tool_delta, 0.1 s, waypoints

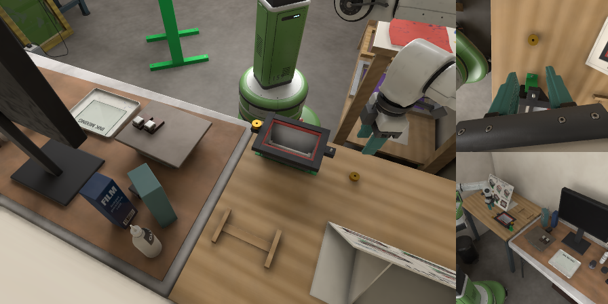R 333 522 396, 0 100 0, -7 0 -100, 42. Base. Camera 692, -2 81 58, 100 3 0

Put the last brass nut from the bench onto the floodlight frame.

R517504532500500484500 B500500500
